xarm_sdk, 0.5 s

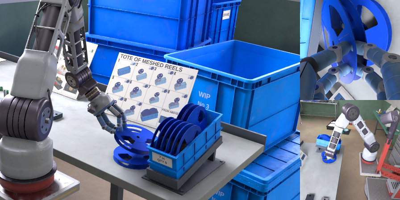R 741 13 111, 24 -66 -71, -24 67 -70, 0, tips 18 -6 146, 18 9 146, -18 9 146, -18 -6 146. Base. Camera -471 -952 802, 77 53 -35, 59 -80 8
arm.set_servo_cartesian([741.3, 13.0, 110.6, -135.2, 0.0, -160.4])
arm.set_gripper_position(0)
arm.move_thumb(18.5, -5.9, 146.1)
arm.move_index(18.4, 8.7, 146.3)
arm.move_middle(-18.4, 8.7, 146.1)
arm.move_ring(-18.4, -6.5, 145.6)
base.move(0.0, 0.0, 0.0)

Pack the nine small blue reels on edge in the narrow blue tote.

arm.set_servo_cartesian([747.1, -8.8, 242.2, -149.7, 4.1, -162.7])
arm.move_thumb(18.4, 3.8, 141.6)
arm.move_index(18.4, -7.8, 138.1)
arm.move_middle(-18.4, -7.3, 138.0)
arm.move_ring(-18.4, 7.4, 138.8)
